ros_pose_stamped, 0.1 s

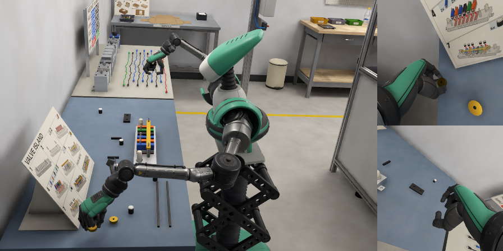R 380 -418 224, 0 2 -100, 100 0 0, 16, tips 17 25 106, 17 68 108, 7 44 74, -10 40 66, -21 39 59. L 581 575 49, 0 1 -100, -93 -36 -1, 10, tips 15 -30 124, 16 -66 125, 7 -44 66, -10 -40 58, -21 -40 53. Base. Camera 421 1564 897, -11 -89 -44, -99 9 7
right_pose: {position: {x: 0.3796, y: -0.4183, z: 0.2243}, orientation: {x: -0.708, y: -0.706, z: -0.007, w: 0.004}}
right_gripper: {position: 0.0158}
right_thumb: {thumb_x: 0.0172, thumb_y: 0.0252, thumb_z: 0.1063}
right_index: {index_x: 0.0174, index_y: 0.0682, index_z: 0.1079}
right_middle: {middle_x: 0.0066, middle_y: 0.0437, middle_z: 0.0736}
right_ring: {ring_x: -0.0097, ring_y: 0.0400, ring_z: 0.0662}
right_little: {little_x: -0.0215, little_y: 0.0394, little_z: 0.0593}
left_pose: {position: {x: 0.5807, y: 0.5753, z: 0.0488}, orientation: {x: -0.826, y: 0.564, z: 0.000, w: 0.004}}
left_gripper: {position: 0.0103}
left_thumb: {thumb_x: 0.0150, thumb_y: -0.0300, thumb_z: 0.1241}
left_index: {index_x: 0.0157, index_y: -0.0665, index_z: 0.1252}
left_middle: {middle_x: 0.0066, middle_y: -0.0441, middle_z: 0.0657}
left_ring: {ring_x: -0.0095, ring_y: -0.0402, ring_z: 0.0580}
left_little: {little_x: -0.0213, little_y: -0.0404, little_z: 0.0528}
base: {forward: 0.0000, left: 0.0000, turn_left: 0.000}

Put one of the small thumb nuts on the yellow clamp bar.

right_pose: {position: {x: 0.3794, y: -0.4184, z: 0.2244}, orientation: {x: -0.708, y: -0.706, z: -0.007, w: 0.004}}
right_gripper: {position: 0.0159}
right_thumb: {thumb_x: 0.0172, thumb_y: 0.0252, thumb_z: 0.1062}
right_middle: {middle_x: 0.0066, middle_y: 0.0437, middle_z: 0.0733}
right_ring: {ring_x: -0.0098, ring_y: 0.0399, ring_z: 0.0655}
right_little: {little_x: -0.0210, little_y: 0.0395, little_z: 0.0594}
left_pose: {position: {x: 0.5799, y: 0.5733, z: 0.0495}, orientation: {x: -0.823, y: 0.567, z: 0.000, w: 0.004}}
left_gripper: {position: 0.0000}
left_thumb: {thumb_x: 0.0161, thumb_y: -0.0438, thumb_z: 0.1197}
left_index: {index_x: 0.0169, index_y: -0.0529, index_z: 0.1212}
left_middle: {middle_x: 0.0065, middle_y: -0.0441, middle_z: 0.0642}
left_ring: {ring_x: -0.0096, ring_y: -0.0410, ring_z: 0.0572}
left_little: {little_x: -0.0211, little_y: -0.0410, little_z: 0.0520}
base: {forward: 0.0000, left: 0.0001, turn_left: 0.000}
